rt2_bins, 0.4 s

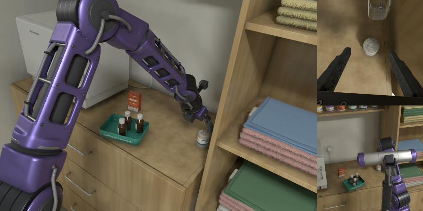R 626 -58 934, 56 -5 -82, -10 -100 -1, 77. Camera -92 -350 1480, 70 47 -53, 59 -80 7

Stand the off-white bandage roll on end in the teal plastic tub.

0 141 123 100 128 128 128 10
